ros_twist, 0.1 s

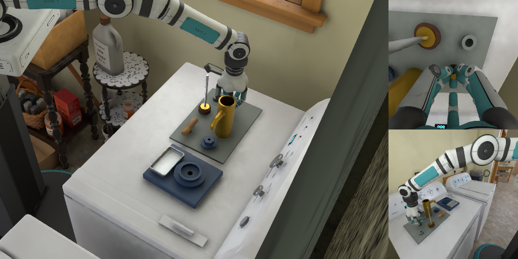R 766 165 47, 0 0 -100, 95 30 0, 12, tips 0 -14 147, 14 -4 147, 8 12 147, -8 11 147, -13 -4 147. Base. Camera 791 -1041 1190, -8 68 -73, 98 17 5

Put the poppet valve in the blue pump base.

twist: {linear: {x: 0.000, y: 0.000, z: 0.000}, angular: {x: 0.00, y: 0.00, z: 0.00}}
gripper: {position: 0.000}
thumb: {thumb_x: 0.000, thumb_y: 0.092, thumb_z: -0.057}
index: {index_x: -0.119, index_y: 0.044, index_z: -0.086}
middle: {middle_x: -0.074, middle_y: -0.106, middle_z: -0.086}
ring: {ring_x: 0.075, ring_y: -0.110, ring_z: -0.085}
little: {little_x: 0.126, little_y: 0.043, little_z: -0.086}
cmd_vel: {linear: {x: 0.000, y: 0.000}, angular: {z: 0.00}}
